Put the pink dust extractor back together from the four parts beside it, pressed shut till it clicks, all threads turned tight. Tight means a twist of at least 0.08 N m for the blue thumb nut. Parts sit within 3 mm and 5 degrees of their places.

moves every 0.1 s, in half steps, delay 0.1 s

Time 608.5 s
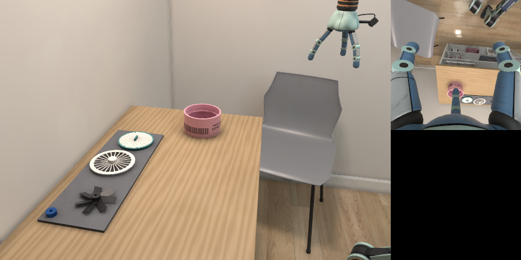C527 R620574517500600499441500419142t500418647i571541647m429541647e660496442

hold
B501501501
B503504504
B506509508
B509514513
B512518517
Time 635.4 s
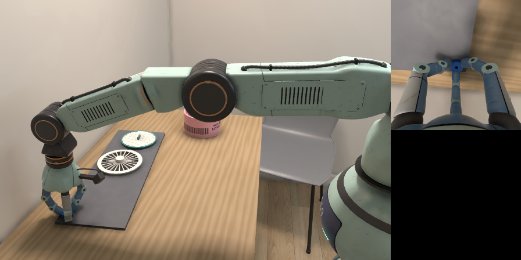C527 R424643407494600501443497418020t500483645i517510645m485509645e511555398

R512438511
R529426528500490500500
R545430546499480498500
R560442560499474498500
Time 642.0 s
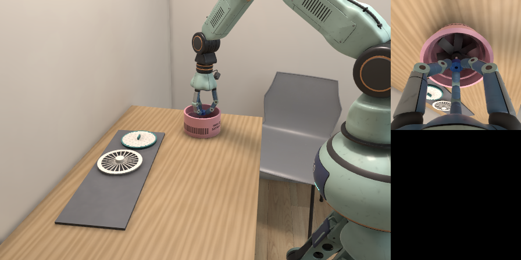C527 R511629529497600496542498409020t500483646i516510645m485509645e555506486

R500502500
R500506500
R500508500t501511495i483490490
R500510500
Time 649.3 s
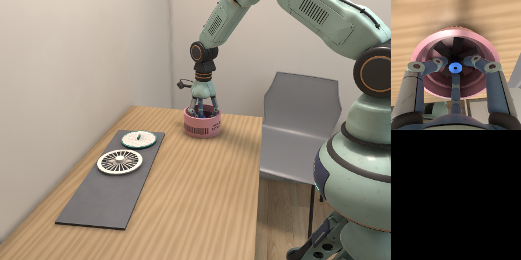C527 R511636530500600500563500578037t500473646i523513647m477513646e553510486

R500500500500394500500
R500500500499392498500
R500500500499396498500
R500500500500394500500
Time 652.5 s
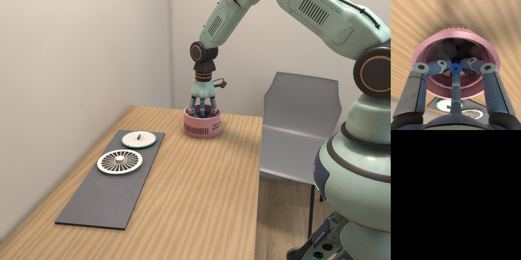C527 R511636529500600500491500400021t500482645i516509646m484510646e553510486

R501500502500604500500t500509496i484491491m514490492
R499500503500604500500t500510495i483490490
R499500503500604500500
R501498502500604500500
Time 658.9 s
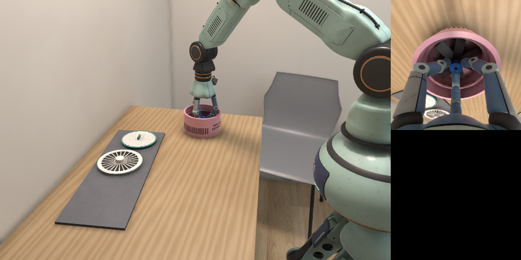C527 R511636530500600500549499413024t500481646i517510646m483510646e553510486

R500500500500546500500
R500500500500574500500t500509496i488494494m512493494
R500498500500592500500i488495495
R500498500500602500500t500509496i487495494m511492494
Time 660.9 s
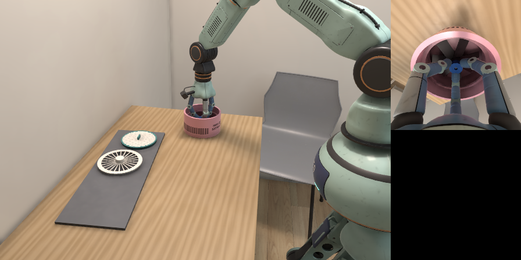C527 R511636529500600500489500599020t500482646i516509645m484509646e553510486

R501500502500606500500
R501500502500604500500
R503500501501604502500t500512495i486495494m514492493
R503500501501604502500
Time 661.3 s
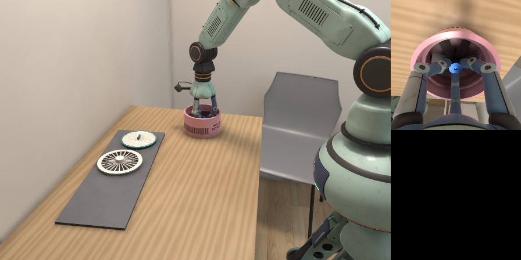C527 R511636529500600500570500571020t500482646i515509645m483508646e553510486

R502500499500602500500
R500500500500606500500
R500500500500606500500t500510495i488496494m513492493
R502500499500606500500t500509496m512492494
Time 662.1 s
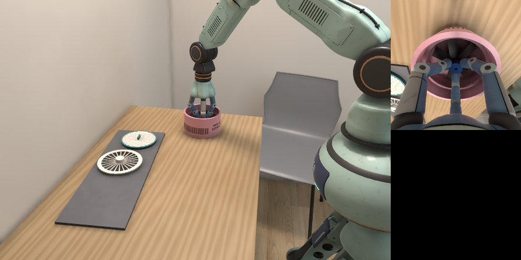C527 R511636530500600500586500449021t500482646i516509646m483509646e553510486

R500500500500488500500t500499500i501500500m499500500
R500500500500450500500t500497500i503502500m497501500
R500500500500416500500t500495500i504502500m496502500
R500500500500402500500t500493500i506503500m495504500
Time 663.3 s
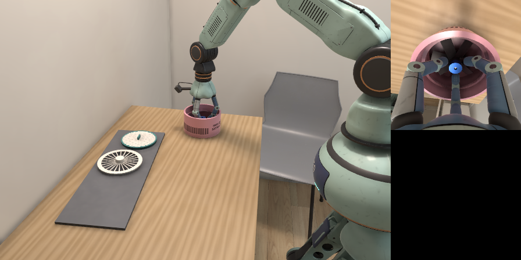C527 R511636529500600500528500596036t500474646i523513646m477513646e553510486

R500500500500402500500
R500500500500400500500
R500500500502404499500t500504500i497498500m504498500
R500500500502426499500
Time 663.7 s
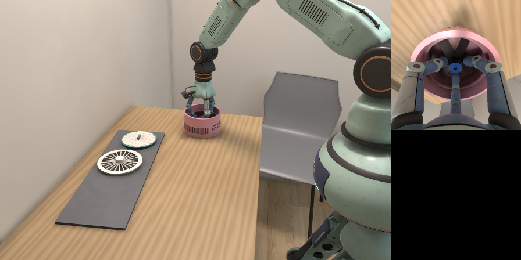C527 R511636529500600500464500593036t500474646i523513646m477513646e553510486

R500500500499452498500
R500500500499474498500t500504500i496498500m504498500
R500500500500492500500m504498500
Rt500503500i497498500
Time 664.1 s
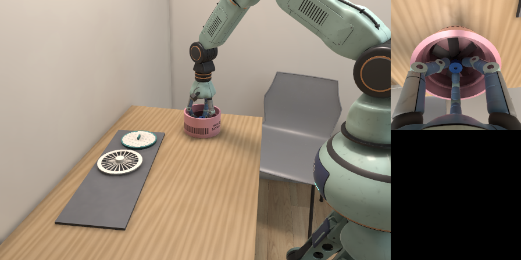C527 R511636529500600500437500578027t500479646i519511646m482510646e553510486

Rt500502499i497498498m504498498
R500500500500504500500t500506497i492496496m509495495
R500500500500524500500t500508496i490494495m511494494
R500500500500548500500i490495495m511494494
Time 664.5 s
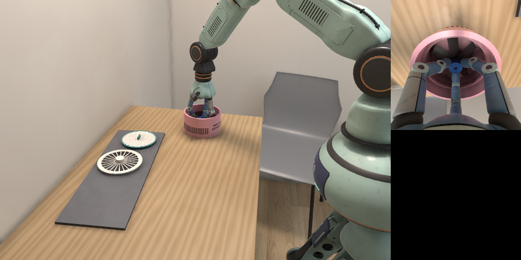C527 R511636530500600500443500582021t500481645i516509645m484509646e553510486

R500498500500576500500
R500498500500598500500t500508497i490495496m511493495
R500498500500606500500t500510496i488494494m512492493
R500498500501608502500t500511495i486493493m514491492
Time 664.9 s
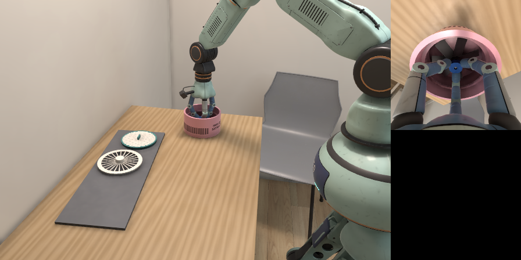C527 R511636529501600500507500600021t500481645i516509645m484509646e553510486

R500500500501592502500t500512495m515490492
R500498500500574500500i486492493
R500498500500556500500
R498498501500542500500
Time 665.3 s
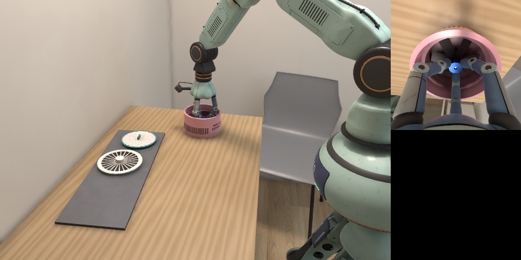C527 R511636529500600500557500582020t500481646i516509645m484509646e553510486

R498498501500538500500t500507497i491495496m509493495
R498500501500536500500t500509496i489495495m511491494
R498500501500536500500t500510495i487494493m512490492
R498500501501536502500t500512494i485493492m514489491
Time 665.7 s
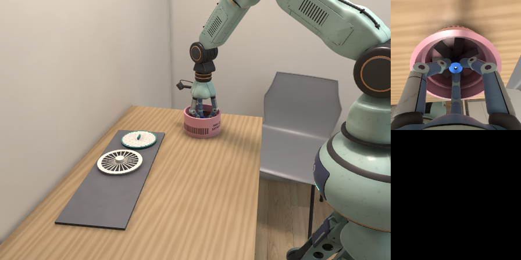C527 R511636529501600500577500563021t500481646i516508646m485510646e553510486

R498500501501528502500
R499498503500518500500
R499498503500512500500i484494492m513488492
R500500500500498500500
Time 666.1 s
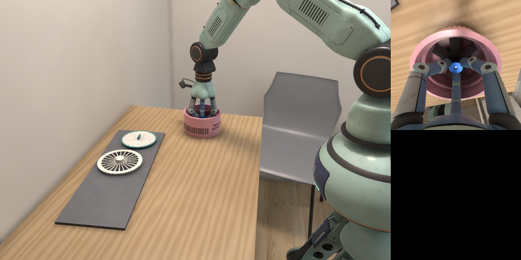C527 R511636529500600500588500548020t500481645i517508645m485510646e553510486

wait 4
Rt500509496i487496494m510491494
Rt500504499i495498498m504496498
Rt500499500i501500500m499500500
Rt500497500i502501500m497501500
Rt500495500i504502500m496502500
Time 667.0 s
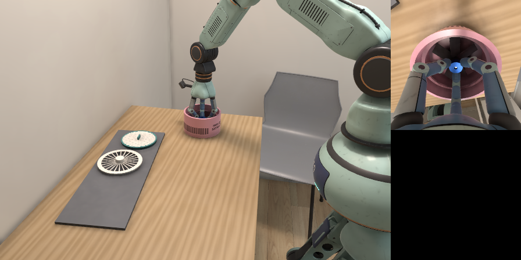C527 R511636529500600500587500550023t500480646i518508646m484510646e553510486

Ri503502500
R500500500t500498500m497502500
Rt500498500i502502500m497501500
Ri502503500m497501500
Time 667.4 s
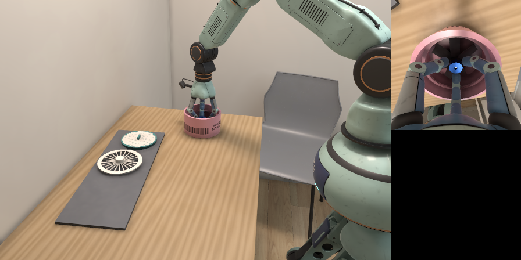C527 R511636529500600500587500550031t500476646i521510646m480512646e553510486

R500494500i501502501
R500484500t500499501i501502501m498501501
R500468500
R497452499t500504500i496498500m503498500
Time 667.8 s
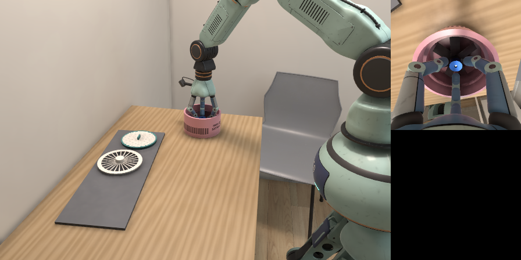C527 R511634529500600500587500550036t500474646i523513647m478513646e553509486

R483438493500494500500t500505500m504497500
R463430483500488500500t500502499i498499499m502498499
R436448473500484500500t500506498i492496497m507496497
R418476464500484500500t500502499i497499499m502499499
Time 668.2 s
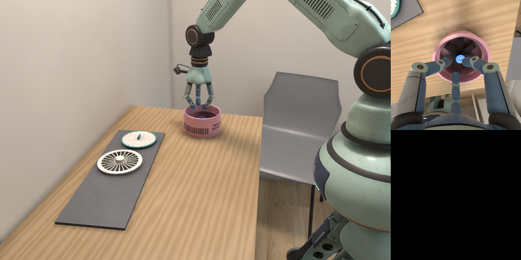C527 R506621527500600500584500555028t500478646i519511646m481511646e555502482

R406492460500484500500t500507498i492495497m508496497
R406498460500484500500t500509496i488493494m512493494
R407500462500484500500t500498502i503501502m498501502
R409502461498484501500
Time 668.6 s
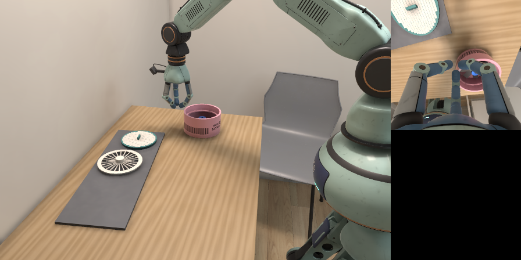C527 R486619518500600500576499565008t500486643i510505642m490506642e547508476

R406508460498484501500
R407514462501484502500t500497501
R412526464501484502500
R421538465501484502500
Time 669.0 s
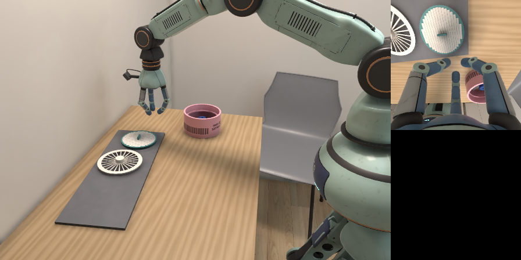C527 R466621510500600500568500574025t500480647i518510647m482510646e537521472

R439548474501486502500
R458554482501488502500
R478544492
R492530496500496500500
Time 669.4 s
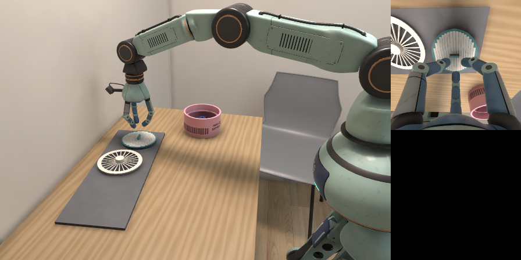C527 R454632504500600500560500580025t500479647i518510647m482510647e529543470

R498514501
hold
hold
hold
hold
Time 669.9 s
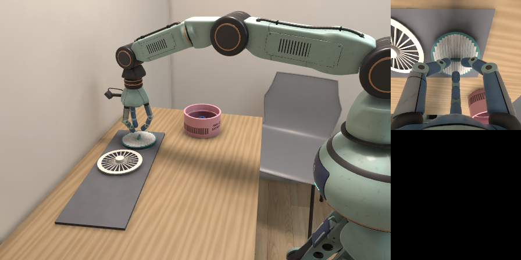C527 R454634505500600500559500580025t500479647i518510647m482510647e529545470

R500508500498502501500
R500518500
R500530500501504502500
R497534499501504502500t500505500i495498500m504498500
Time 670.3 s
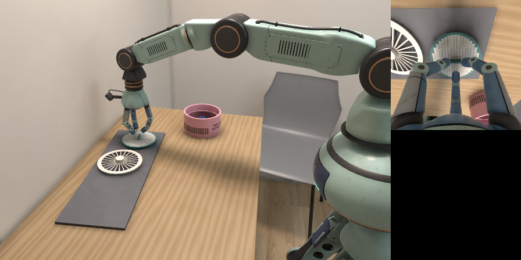C527 R454638505500600500561500579025t500479647i518510647m482510647e529547470

R499528498
R500520500t500505500i495498500m504498500
Rt500505500i495497500m504497500
R500502500t500505500i495497500m504497500
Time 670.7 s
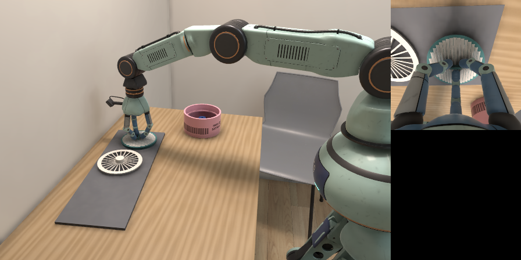C527 R454642504500600500562500579016t500484647i514508647m486508647e528550470

Rt500505500i495497500m504497500
Rt500505500i495497500m505498500
Rt500505500i495497500m501500500
Rt500500499i494497499
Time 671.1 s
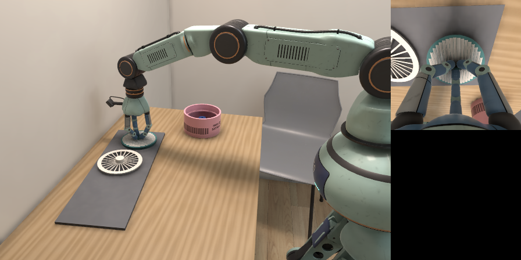C527 R453642504499600500562501579007t500490647i509505648m489506648e528550470

Rt500503498i495498497m506496497
Rt500507496i491496494m512492493
Rt500511494i487493490m516491490
Ri486493491m516492491
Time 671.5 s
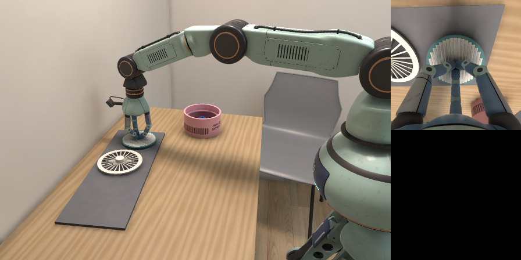C527 R454642504499600500562501579003t500491646i507503646m489506647e528550470

R500498500t500510495i487494492
R500490500
R500476500m515491491
R504454501
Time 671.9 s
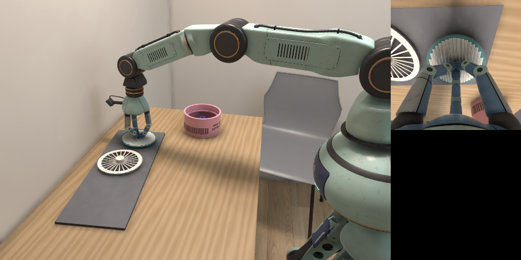C527 R453640504499600500562501579001t500492646i506502646m490506647e529548470

R512434504
R530422513
R549422521i488495493
R572432531
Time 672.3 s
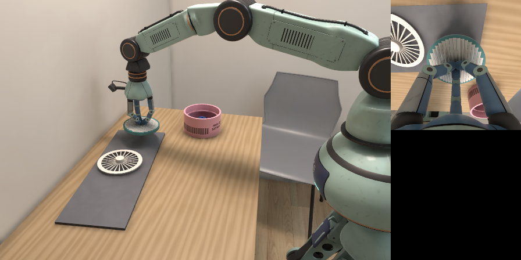C527 R458626506499600500562501579001t500492646i506502646m490506647e531536471

R586452536
R591470539499500498500
R594484542
R599494543
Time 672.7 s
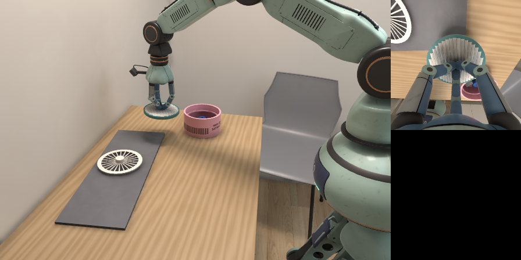C527 R479617516499600500562501579001t500492646i506502646m490506647e543511474

R599498543
R598500541
R598502541
R586508536
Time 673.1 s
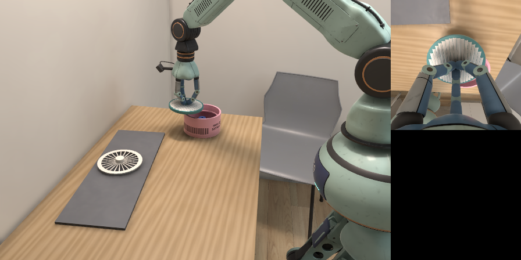C527 R498616523499600500562501579001t500492646i506502646m490506647e551503478

R570514531501500497500
R542518519
R520516508
R507510502t500510494i488496493m514490491
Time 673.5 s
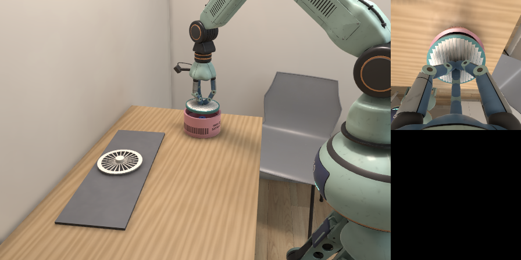C527 R511620529500600500562500579001t500492646i506502646m490506647e557500482

R503504501
hold
hold
Ri489496494m515490491
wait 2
R500502500499500498500
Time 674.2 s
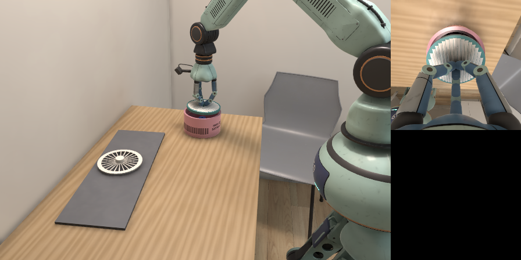C527 R511620529500600500562500579001t500493645i506503646m490506647e557501482

R498508501501500496500
R496510501500500494500
R496510499500500494500
R497510499500500494500
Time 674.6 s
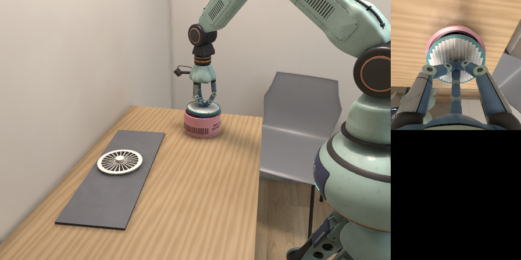C527 R511622530504600500562498579001t500493645i506503646m490506647e555503483

R497510499
R496508501
R494504502
R496502499
